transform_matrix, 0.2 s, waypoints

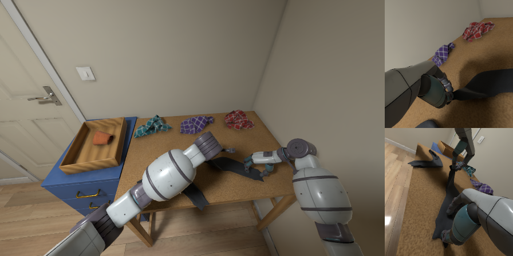R 554 -384 825, 1 1 -100, 53 84 2, 50, tips 21 23 153, 30 93 155, 6 93 154. L 624 -117 892, 0 1 -100, -100 1 0, 0, tips 23 -53 151, 31 -71 154, 7 -68 152. Base. Head -6 41. Camera 167 -8 1505, 75 -8 -66, -10 -99 0
right matrix: -0.845 0.535 0.006 0.554 0.535 0.845 0.015 -0.384 0.003 0.016 -1.000 0.825; gripper: 0.050; thumb: 0.021 0.023 0.153; index: 0.030 0.093 0.155; middle: 0.006 0.093 0.154
left matrix: -0.006 -1.000 0.001 0.624 -1.000 0.006 0.013 -0.117 -0.013 0.000 -1.000 0.892; gripper: 0.000; thumb: 0.023 -0.053 0.151; index: 0.031 -0.071 0.154; middle: 0.007 -0.068 0.152
base: 0.000 0.000 0.000
head: -0.101 0.720

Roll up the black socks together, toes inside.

right matrix: -0.845 0.535 0.006 0.554 0.535 0.845 0.015 -0.384 0.003 0.016 -1.000 0.822
left matrix: -0.006 -1.000 0.000 0.624 -1.000 0.006 0.013 -0.117 -0.013 0.000 -1.000 0.891; thumb: 0.024 -0.070 0.143; index: 0.029 -0.056 0.148; middle: 0.007 -0.066 0.151
